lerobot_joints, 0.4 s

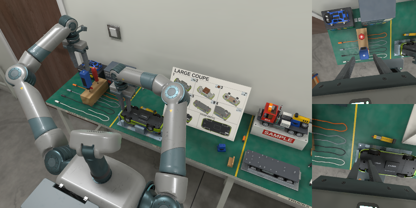R joints 115 -13 -101 74 -61 82 -98, 521 220 892, 0 0 -100, 1 -100 0, 30. L joints 137 56 -114 76 110 -111 19, 569 515 1063, 0 0 -100, 2 -100 0, 70. Torso joints 499. Base. Camera -214 -372 1880, 61 33 -72, 44 -90 -4
{"right_j1.pos": 115.4, "right_j2.pos": -13.1, "right_j3.pos": -100.9, "right_j4.pos": 73.5, "right_j5.pos": -61.4, "right_j6.pos": 82.2, "right_j7.pos": -98.1, "right_grip.pos": 23, "left_j1.pos": 136.5, "left_j2.pos": 56.3, "left_j3.pos": -114.4, "left_j4.pos": 76.3, "left_j5.pos": 110.4, "left_j6.pos": -110.9, "left_j7.pos": 19.5, "left_grip.pos": 55, "t1.pos": 499.1, "forward.pos": 0.0, "left.pos": 0.0, "turn_left.pos": 0.0}

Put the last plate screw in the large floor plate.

{"right_j1.pos": 117.6, "right_j2.pos": -10.8, "right_j3.pos": -99.1, "right_j4.pos": 75.1, "right_j5.pos": -60.1, "right_j6.pos": 84.2, "right_j7.pos": -98.2, "right_grip.pos": 23, "left_j1.pos": 136.6, "left_j2.pos": 56.3, "left_j3.pos": -114.3, "left_j4.pos": 76.3, "left_j5.pos": 110.4, "left_j6.pos": -110.9, "left_j7.pos": 19.5, "left_grip.pos": 55, "t1.pos": 499.1, "forward.pos": 0.0, "left.pos": 0.0, "turn_left.pos": 0.0}
